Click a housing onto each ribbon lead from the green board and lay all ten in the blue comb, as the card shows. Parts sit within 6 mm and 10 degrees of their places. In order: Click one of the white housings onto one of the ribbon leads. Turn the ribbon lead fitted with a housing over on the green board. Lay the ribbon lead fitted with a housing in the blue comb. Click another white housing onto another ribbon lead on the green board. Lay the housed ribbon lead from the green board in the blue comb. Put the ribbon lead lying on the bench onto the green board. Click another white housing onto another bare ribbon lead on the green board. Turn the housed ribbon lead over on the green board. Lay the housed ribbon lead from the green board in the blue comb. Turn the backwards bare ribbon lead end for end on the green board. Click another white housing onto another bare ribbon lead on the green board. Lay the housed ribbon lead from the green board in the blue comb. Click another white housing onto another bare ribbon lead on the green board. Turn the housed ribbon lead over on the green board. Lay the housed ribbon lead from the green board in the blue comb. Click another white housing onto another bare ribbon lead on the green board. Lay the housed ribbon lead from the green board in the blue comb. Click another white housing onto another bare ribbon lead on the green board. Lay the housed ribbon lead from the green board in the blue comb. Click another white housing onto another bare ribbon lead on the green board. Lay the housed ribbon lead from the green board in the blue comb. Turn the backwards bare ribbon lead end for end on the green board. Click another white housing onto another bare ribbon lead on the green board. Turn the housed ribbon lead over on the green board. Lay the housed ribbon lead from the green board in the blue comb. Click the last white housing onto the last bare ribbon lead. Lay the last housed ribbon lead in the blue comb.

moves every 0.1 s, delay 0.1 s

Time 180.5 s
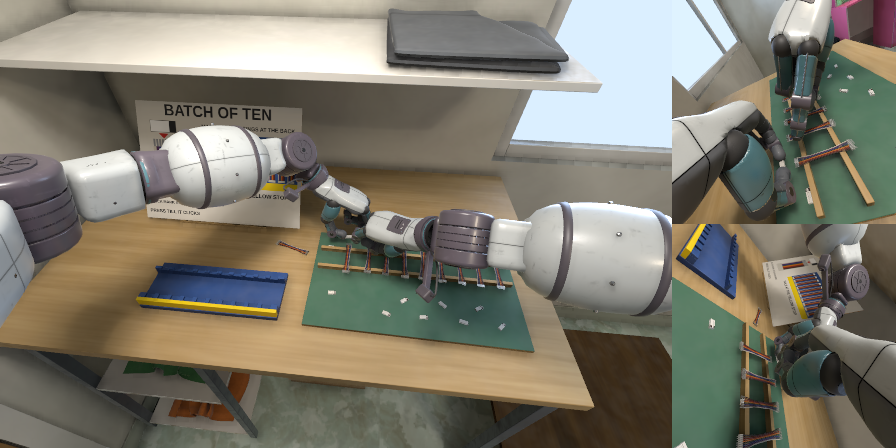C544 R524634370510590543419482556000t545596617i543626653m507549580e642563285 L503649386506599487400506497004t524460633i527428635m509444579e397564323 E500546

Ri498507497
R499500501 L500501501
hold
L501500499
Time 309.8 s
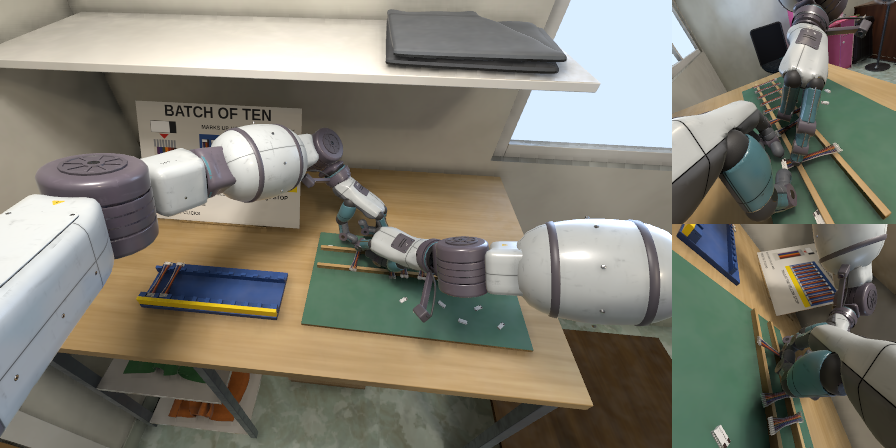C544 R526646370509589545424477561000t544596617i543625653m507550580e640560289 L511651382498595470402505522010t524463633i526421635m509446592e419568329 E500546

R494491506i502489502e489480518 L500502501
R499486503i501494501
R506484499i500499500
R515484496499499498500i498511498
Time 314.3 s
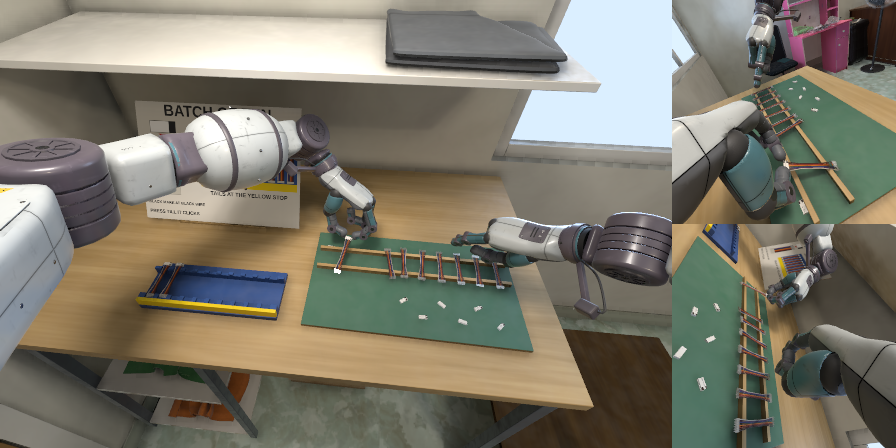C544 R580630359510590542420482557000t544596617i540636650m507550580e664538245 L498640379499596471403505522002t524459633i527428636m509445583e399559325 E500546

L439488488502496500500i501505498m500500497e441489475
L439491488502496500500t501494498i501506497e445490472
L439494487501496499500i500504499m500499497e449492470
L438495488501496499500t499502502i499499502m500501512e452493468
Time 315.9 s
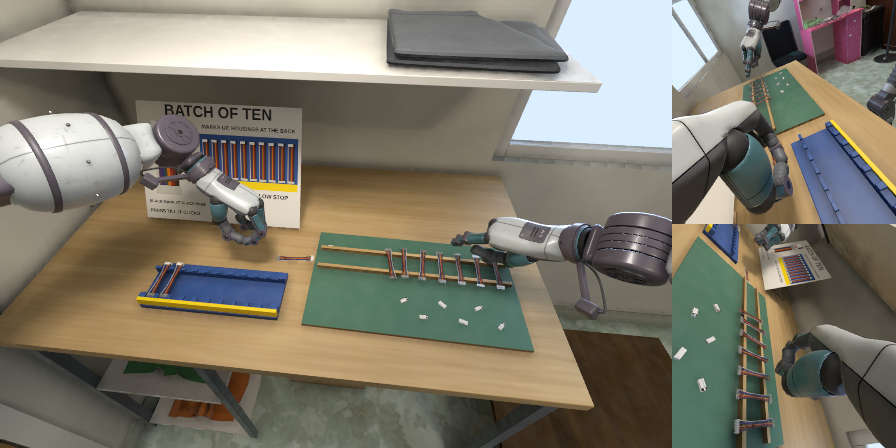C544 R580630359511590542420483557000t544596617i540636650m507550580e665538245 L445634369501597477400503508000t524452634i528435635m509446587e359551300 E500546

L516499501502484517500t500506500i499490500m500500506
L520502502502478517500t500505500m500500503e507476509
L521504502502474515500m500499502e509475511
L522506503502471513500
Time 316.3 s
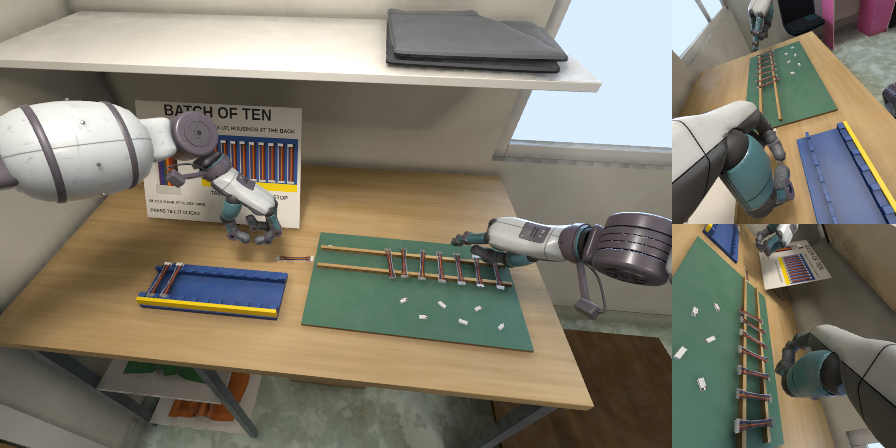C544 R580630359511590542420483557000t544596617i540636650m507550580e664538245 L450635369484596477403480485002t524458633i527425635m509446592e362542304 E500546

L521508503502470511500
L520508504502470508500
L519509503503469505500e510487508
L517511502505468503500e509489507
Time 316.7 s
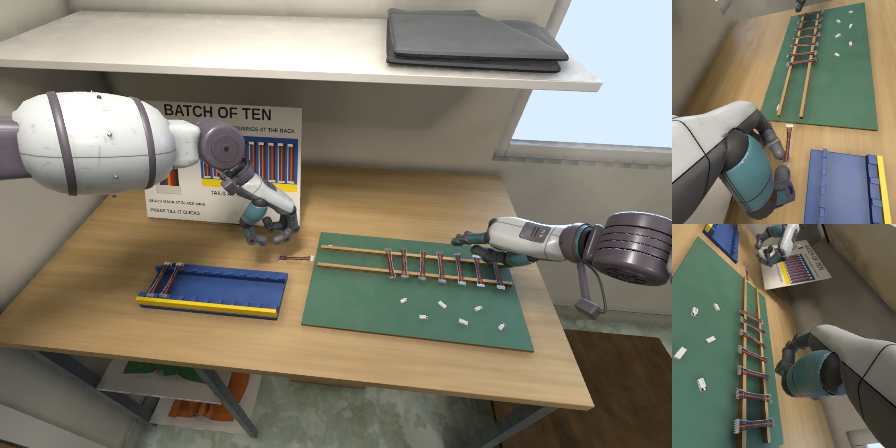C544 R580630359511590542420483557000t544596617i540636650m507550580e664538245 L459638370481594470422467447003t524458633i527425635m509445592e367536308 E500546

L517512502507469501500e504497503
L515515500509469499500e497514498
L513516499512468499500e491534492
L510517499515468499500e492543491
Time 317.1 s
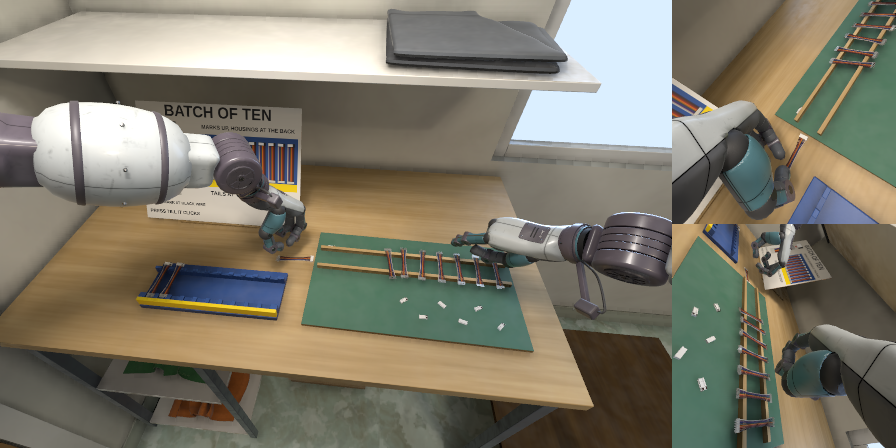C544 R580630359511590542420483557000t544596617i540636650m507550580e664538245 L466643371492596473454473416003t524458633i527425635m509445592e366540308 E500546

L508518499517469499500
L506517499519473499500
L504513498520480499500
L502509497517487500500
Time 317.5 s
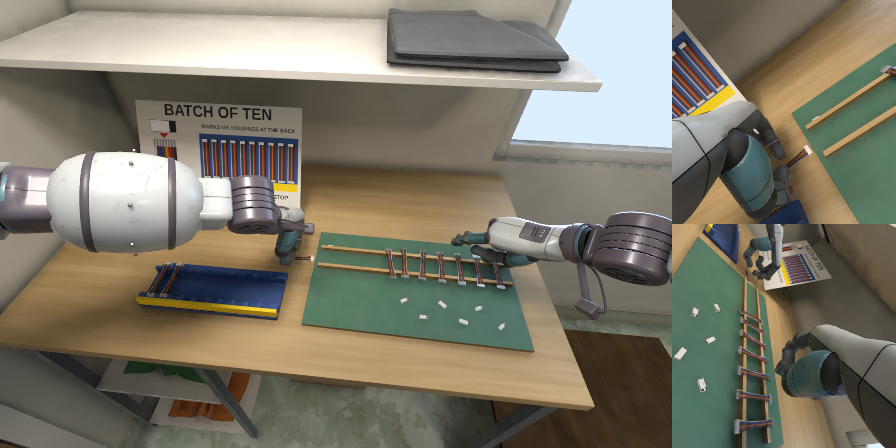C544 R580630359511590542420483557000t544596617i540636650m507550580e664538244 L469650371501600494491494401003t524458633i527425635m509445592e366555305 E500546

L500505498511494500500
L500502499504498501500
L499501500
hold
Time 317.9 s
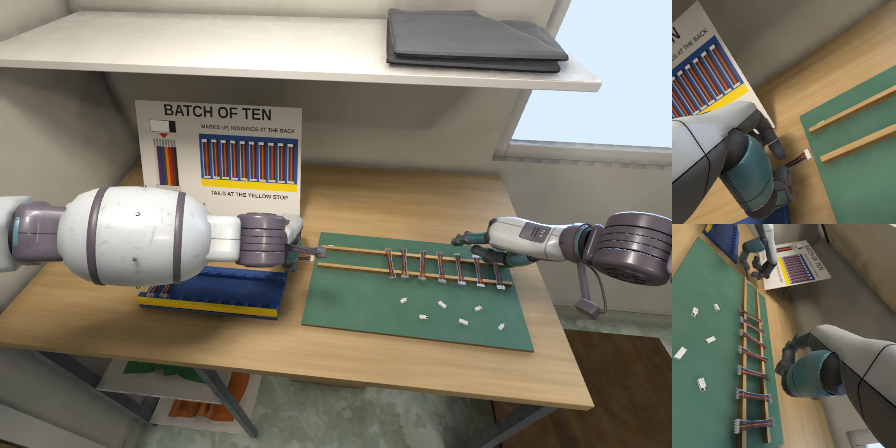C544 R580630359511590542420483557000t544596617i540636650m507550580e664538245 L470651371500600507500507400003t524458633i527425635m509445592e366559305 E500546

hold
L498504503502497500500
L497507506503494499500e504505502
L498509505
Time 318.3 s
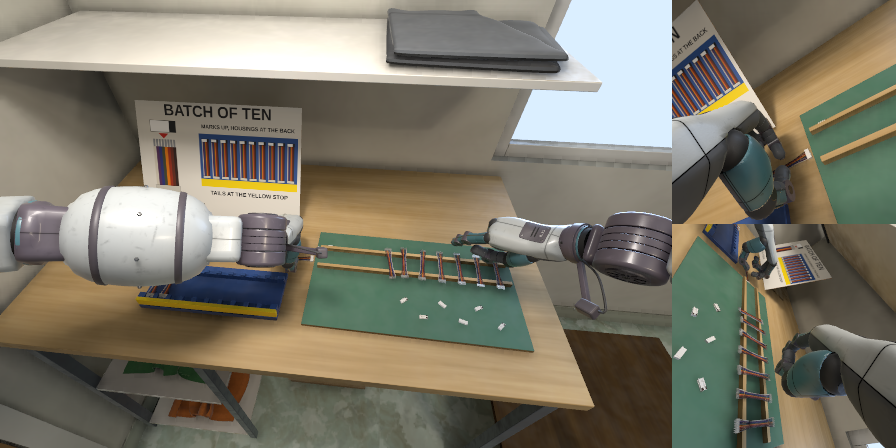C544 R580630359511590542420483557000t544596617i540636650m507550580e664538245 L469652372500600508502508400003t524458633i527425635m509445592e367560305 E500546

L499508504
L499508501
L499506501
L499504500
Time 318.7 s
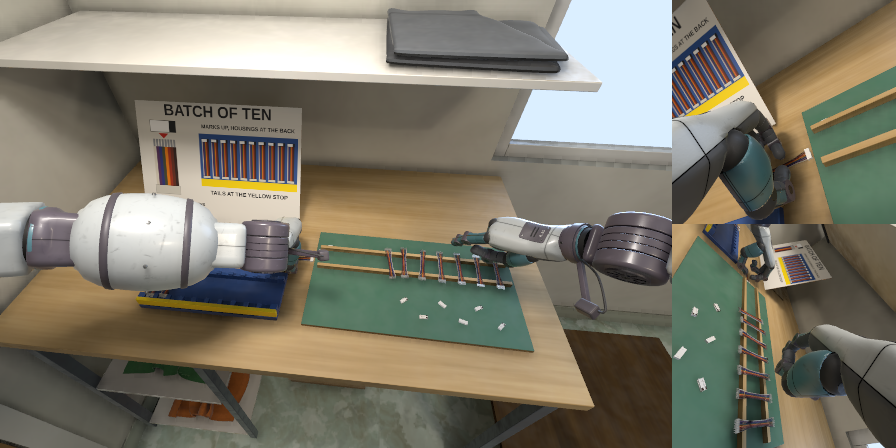C544 R580630359511590542420483557000t544596617i540636650m507550580e664538245 L469655373500600509505509401002t524458633i527425635m509445592e368561305 E500546

Lt500501501
hold
hold
Lt500497501i500503500
L500503499t500496501i500505500
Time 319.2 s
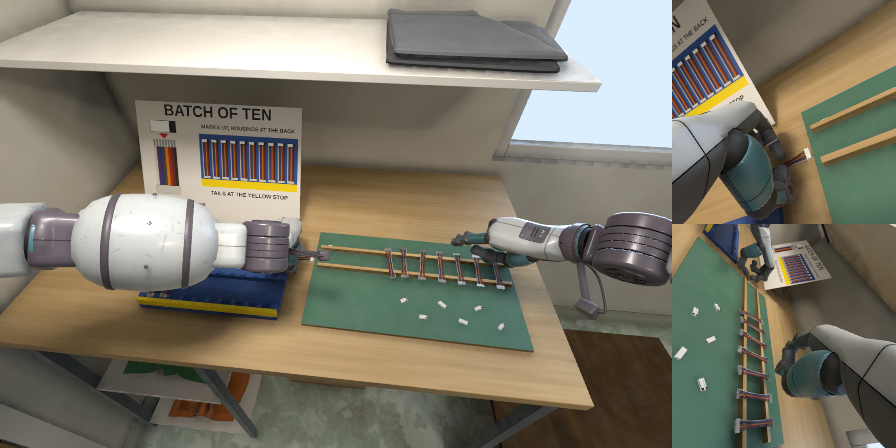C544 R580630359511590542420483557000t544596617i540636650m507550580e664538245 L469655373500600509505509401002t524457632i527425635m509445592e368562305 E500546

hold
Lt500497501i501505500
Lt500503501i500501500
Lt501500500i500502499
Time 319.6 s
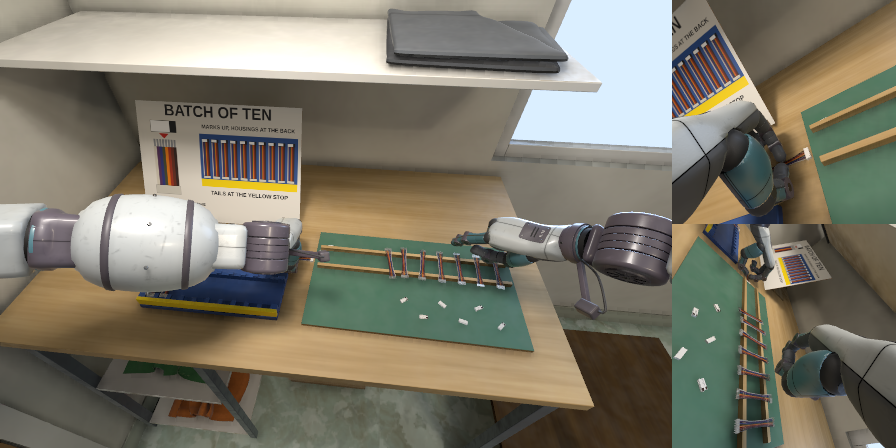C544 R580630359511590542420483557000t544596617i540636650m507550580e664538245 L469655373501600509505509401000t524454633i527429636m509445592e368562305 E500546

Lt501498499i501503498m500501496
hold
Lt501497499i501504498m500500496
Lm500500496
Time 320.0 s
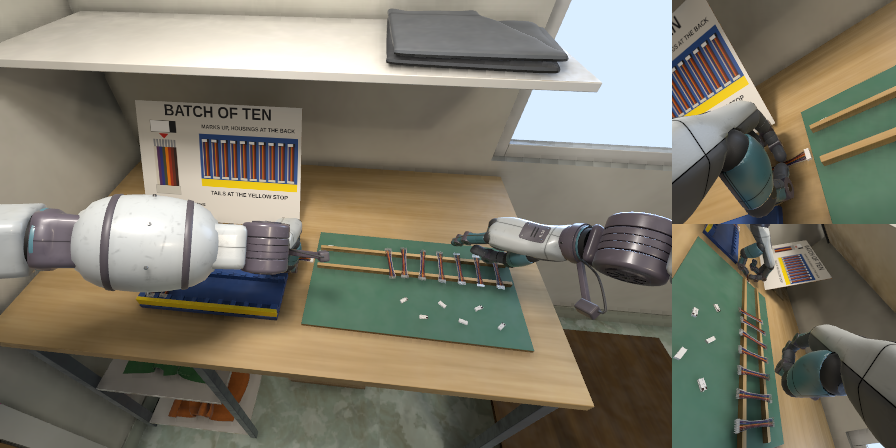C544 R580630359511590542420483557000t544596617i540636650m507550580e664538245 L469655373501600509505509401000t524455632i528430635m509446589e368562305 E500546

Lm500500496
hold
Lm500500496
hold
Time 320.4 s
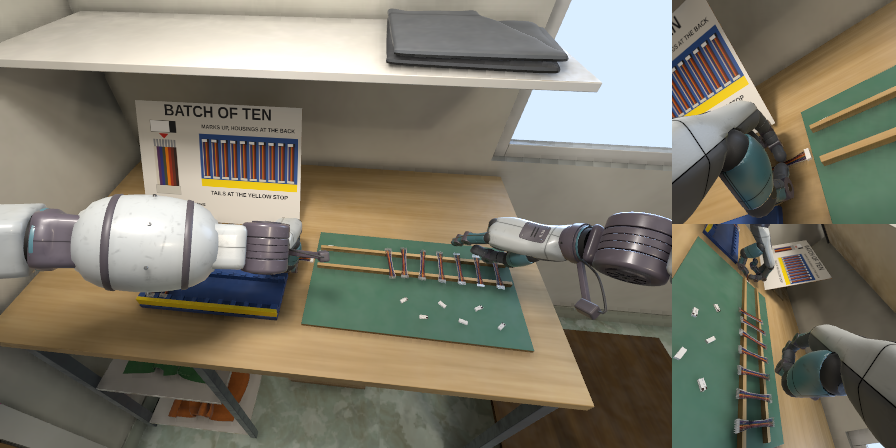C544 R580630359511590542420483557000t544596617i540636650m507550580e664538245 L469655373501600509505509401000t524455632i528430635m509446584e368562305 E500546

Lm500500496
hold
L499502500m500499497
L499496500
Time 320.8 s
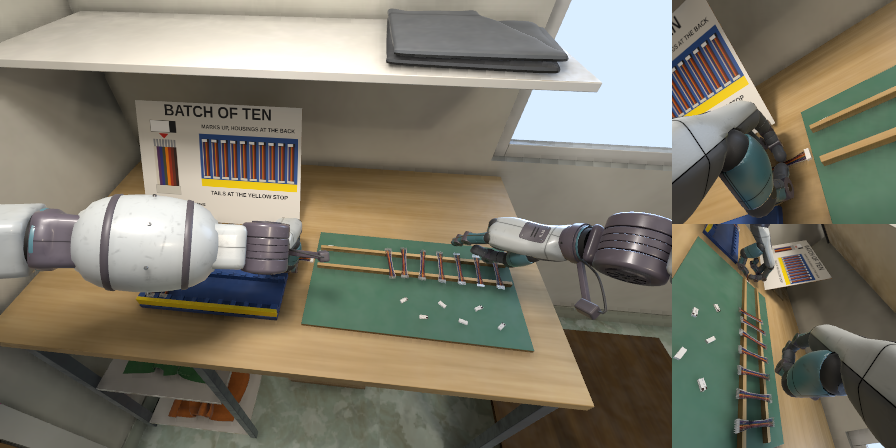C544 R580630359511590542420483557000t544596617i540636650m507550580e664538245 L469655373501600509505509401000t524455632i528430635m509446580e368562305 E500546

L499489500
L500484500
L501483500e499489502
L505484500
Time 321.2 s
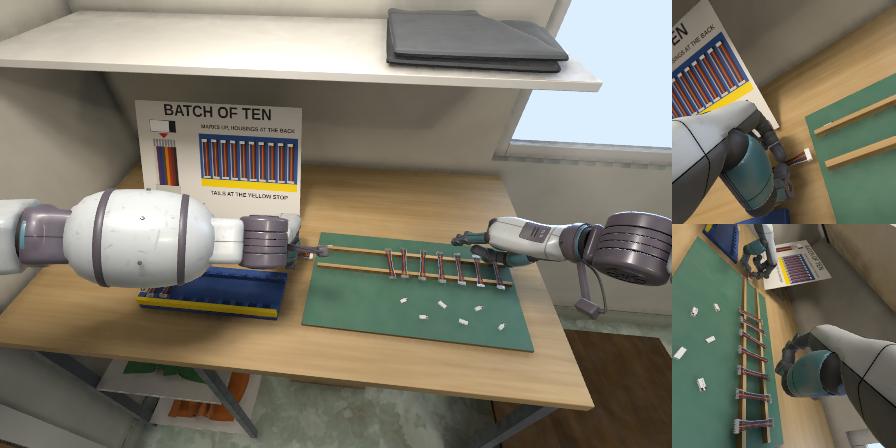C544 R580630359511590542420483557000t544596617i540636650m507550580e664538245 L469650373500600509505509401000t524455633i528430635m509445579e367559305 E500546

L510485500500498500500
L517487499499491500500
L523488499499484500500
L526491498500477501500e541510526
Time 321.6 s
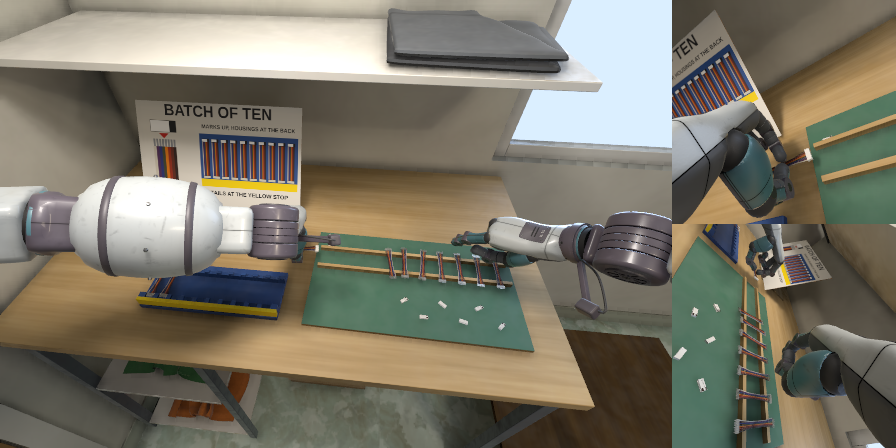C544 R580630359511590542420483557000t544596617i540636650m507550580e664538245 L475644373500600509516509402000t524455633i528430635m509445579e373559310 E500546

L525495498500471501500e548514527
L525497498500469501500e552517526
L524498498500469501500e553520523
L525498498500469501500e554521519
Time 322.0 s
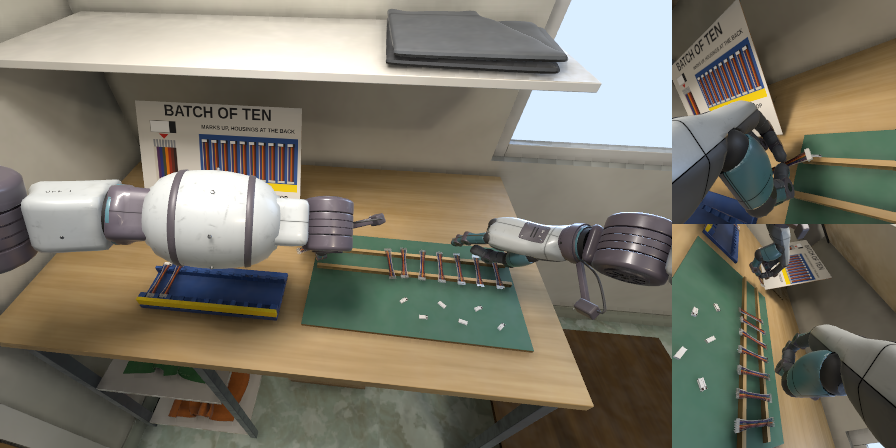C544 R580630359511590542420483557000t544596617i540636650m507550580e664538245 L485642372497600508554508416000t524455633i528430635m509445579e392566319 E500546

L525499498500469501500e555512519
L525500498500469501500e557496521
L525501498499469501500e558483522
L525501499499469501500e558478520
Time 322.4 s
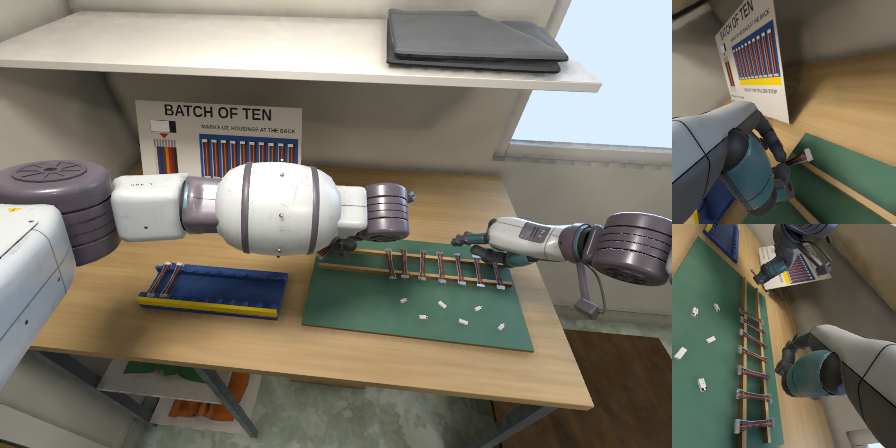C544 R580630359511590542420483557000t544596617i540636650m507550580e664538245 L494642371494600506585508447000t524455633i528430635m509445579e414566327 E500546

L525503499499470501500e556479516
L526506498500473501500e554483512
L527508499500478501500e550486508
L521512499499486501500e538489505
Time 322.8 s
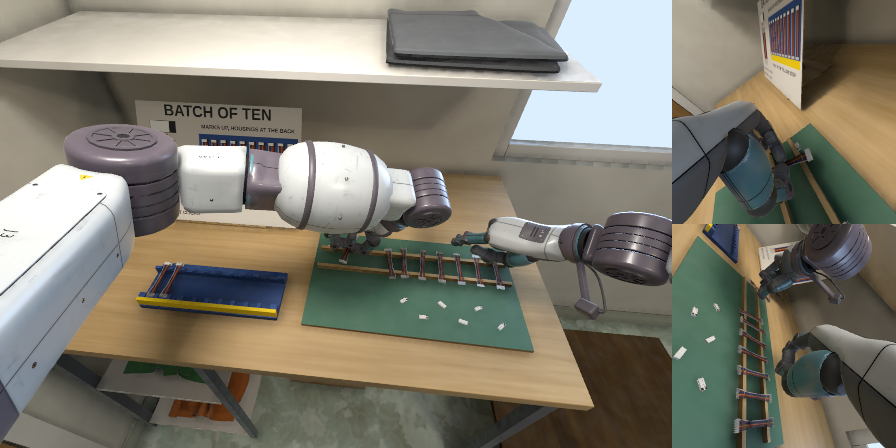C544 R580630359511590542420483557000t544596617i540636650m507550580e664538245 L505645370491600503598509483000t524455633i528430635m509445579e435559332 E500546

L513513500t501496498i500503499m500499500e525489503
L505512500e512494501
L502508500
L500506500
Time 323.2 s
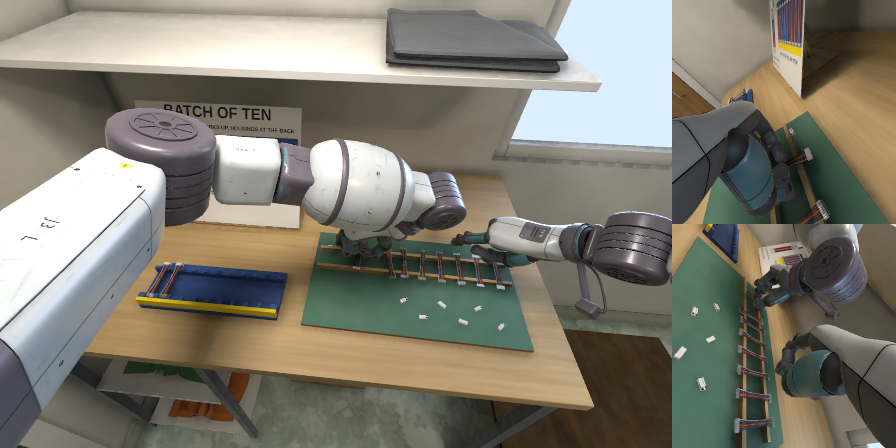C544 R580630359511590542420483557000t544596617i540636650m507550580e664538245 L508649370490600502599510488000t524455633i527430636m509444579e442557333 E500546

L500505500
hold
hold
hold
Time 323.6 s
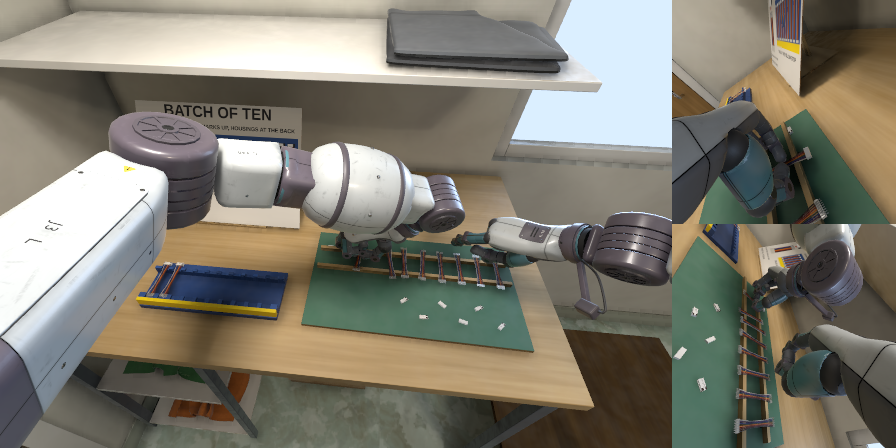C544 R580630359511590542420483557000t544596617i540636650m507550580e664538245 L508650370491600502599510487000t524455633i527430636m509444579e442557333 E500546

Lt501497499
Lt500499500i500501500
Lt500501500i500499500
hold
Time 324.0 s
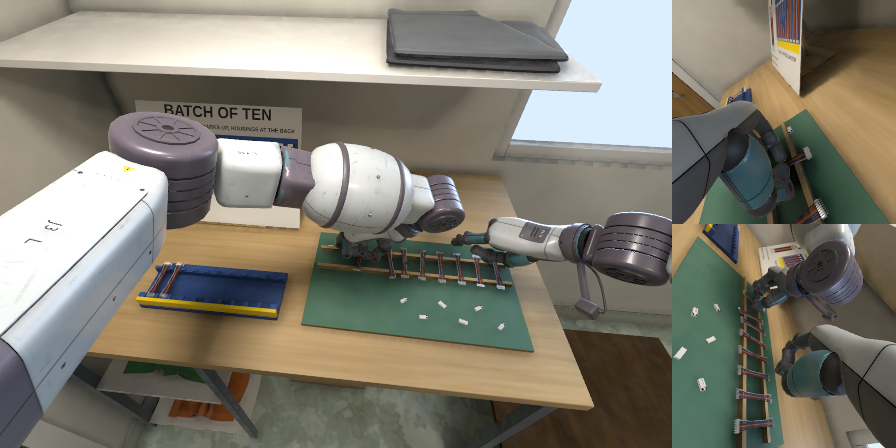C544 R580630359511590542420483557000t544596617i540636650m507550580e664538245 L508650370491600502599509487000t524455633i527430636m509444579e442557333 E500546

Lt500502500i500498500
Lt500504500i499495500m500501505
Lt500507500i499492499m500502509
Lm500502509
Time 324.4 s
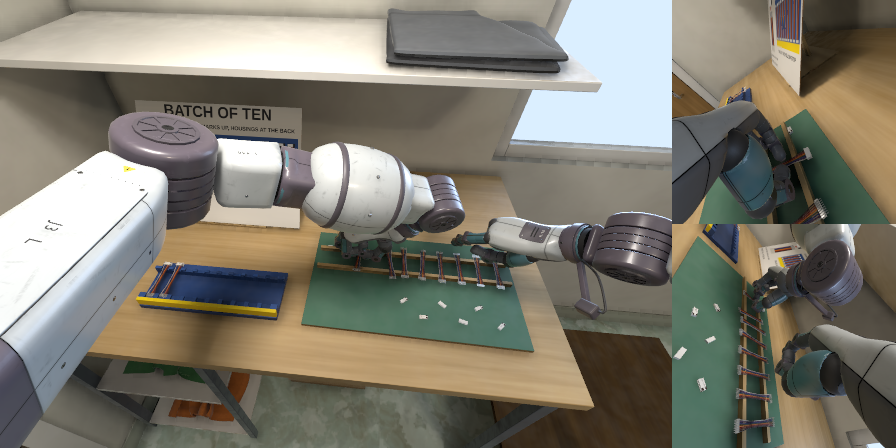C544 R580630359511590542420483557000t544596617i540636650m507550580e664538245 L508650370491600502599509487004t524459633i526425635m509445584e442557333 E500546

Lm500500507
Lm499500505
Lm499500504
L500501500
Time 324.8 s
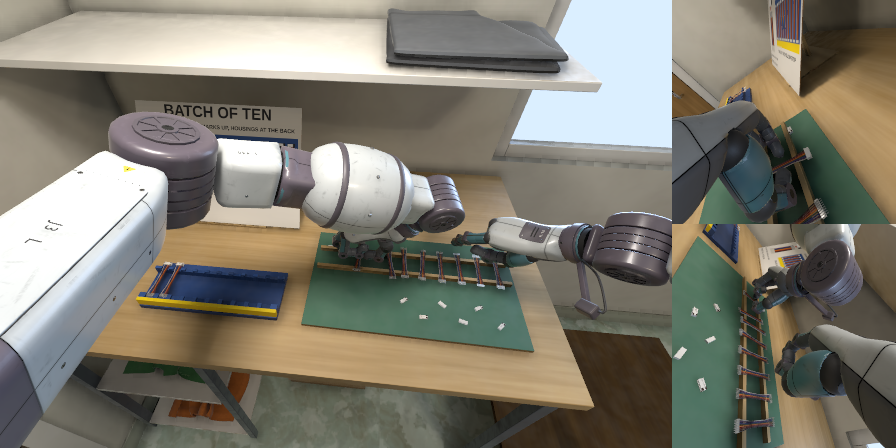C544 R580630359511590542420483557000t544596617i540636650m507550580e664538245 L508650370491600502599509487009t524463633i526421635m508446592e442557333 E500546

L500502500
L500504500
L500504500
hold
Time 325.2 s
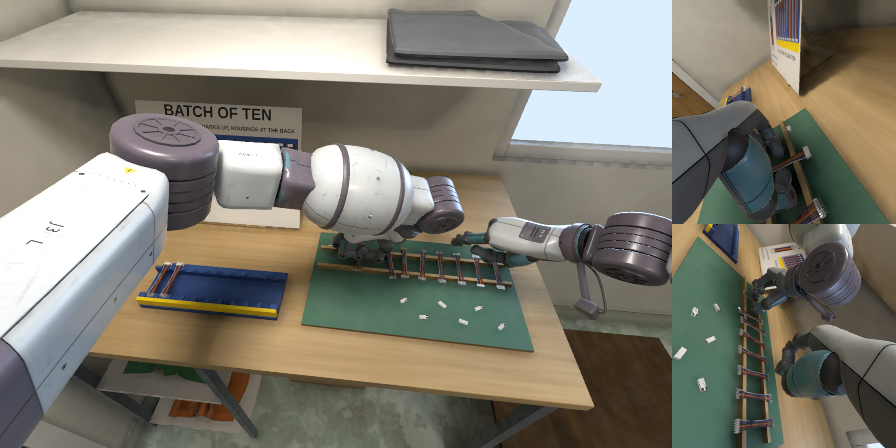C544 R580630359511590542420483557000t544596617i540636650m507550580e664538245 L508652370491600501599509487009t524463633i526421635m508446592e442558333 E500546

hold
L500497500
L500493500
L500488500
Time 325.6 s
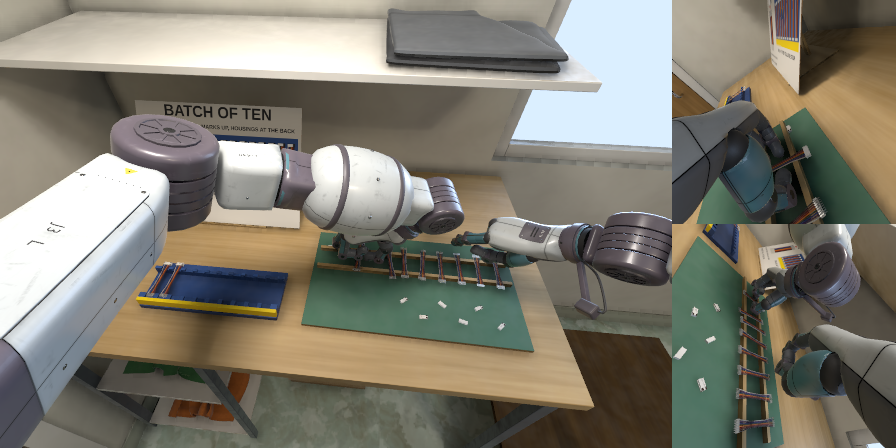C544 R580630359511590542420483557000t544596617i540636650m507550580e664538245 L508650370491600502599509487009t524463633i526421635m508446592e442558333 E500546

L500486500500501500500
L500483499500508500500
L499483499500514500500e490479503
L499488500500511500500
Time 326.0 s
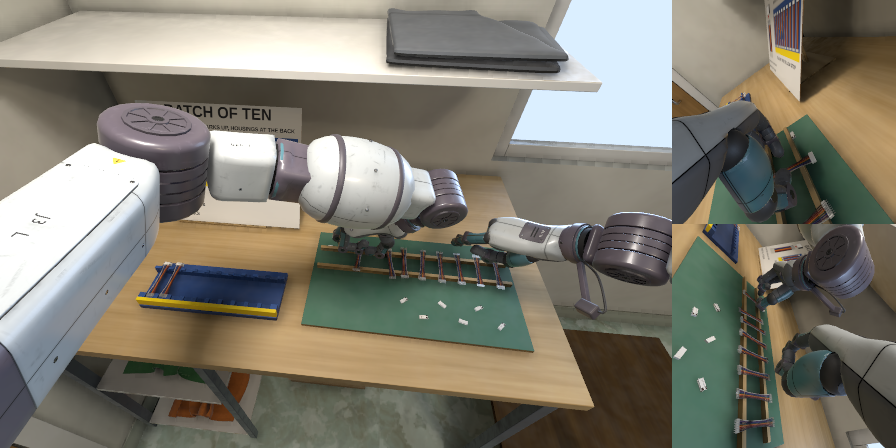C544 R580630359511590542420483557000t544596617i540636650m507550580e664538244 L508644370491600503597509477009t524463633i526421635m508446592e439552333 E500546

L500495500
hold
L501501500500500500500
L500500500500501499500
